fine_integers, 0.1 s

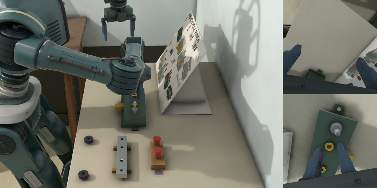R 380 2 888, 0 0 -100, -87 -49 0, 29. L 323 338 992, -1 0 -100, 94 34 -1, 110. Base. Camera 356 -1261 1673, 3 85 -52, 100 -4 0
37978,204,88815,-27058,15909,65,2889,32339,33844,99154,-18067,-25633,115,10957,0,0,0

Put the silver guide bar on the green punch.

37449,-2529,91831,-26624,16727,82,2889,32348,33839,99155,-18067,-25633,111,10957,-10,-6,0
